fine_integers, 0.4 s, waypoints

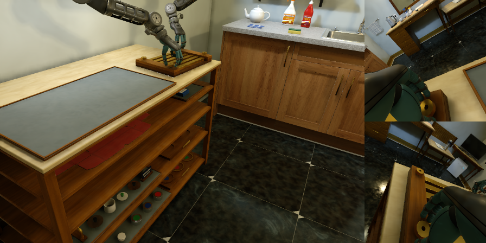R 267 -179 886, 2 0 -100, -100 10 -2, 39, tips 14 20 124, 24 74 125, 6 74 125, -10 40 63. L -18 80 885, -1 1 -100, 78 63 0, 38, tips 15 -20 124, 24 -73 126, 6 -73 125, -10 -40 64. Base. Camera -1090 826 1295, 68 -53 -50, -59 -80 5
26689,-17913,88590,-21049,23164,-156,3930,1428,1980,12430,2412,7448,12531,626,7372,12533,-985,4007,6310,-1780,8037,88473,-13536,-28251,-43,3844,1457,-1986,12447,2374,-7340,12552,607,-7320,12515,-986,-4025,6392,0,0,0

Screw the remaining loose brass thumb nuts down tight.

26717,-17999,88588,-28297,13561,-234,3842,1436,1914,12433,2413,7319,12520,626,7374,12532,-987,4034,6593,-1790,7971,88447,-1947,-31271,113,3842,1472,-1961,12448,2378,-7414,12550,651,-7326,12513,-987,-4053,6607,8,1,2
